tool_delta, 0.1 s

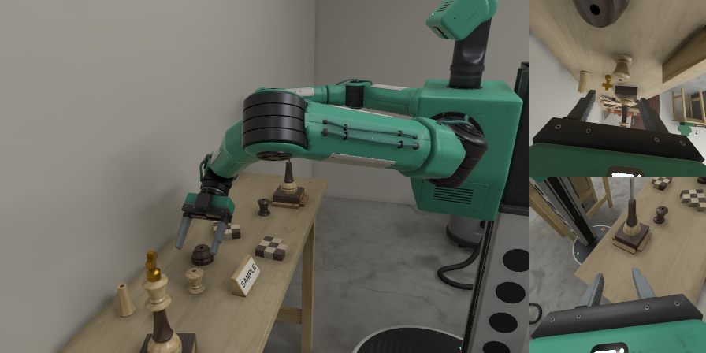R 48 406 1405, 29 70 -65, -92 0 -40, 50. L -164 453 755, -24 64 -73, 95 0 -31, 76. Camera 553, -1 36 93, 100 2 0

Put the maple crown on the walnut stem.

R500500500 L502499501500500500500
